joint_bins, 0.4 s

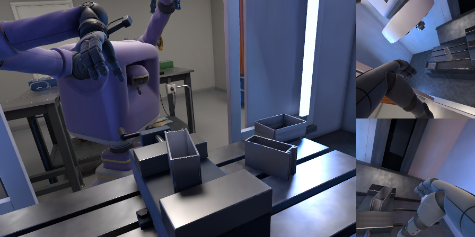R joints -1 102 25 119 53 -94 107, 473 -532 287, 40 -15 -91, 26 -93 27, 83, tips 17 -11 104, 26 92 107, 7 92 107. L joints 142 -5 -73 72 -88 108 -102, 406 -79 459, 0 0 -100, -100 0 0, 83, tips 17 11 104, 26 -92 107, 7 -92 107. Torso joints 300. Camera 786 -907 336, -39 86 -33, 92 38 -11

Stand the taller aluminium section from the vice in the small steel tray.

172 112 84 120 109 127 126 255 128 128 128 128 128 128 128 128 128 128 128 128 128 128 128 128 255 128 128 128 128 128 128 128 128 128 129
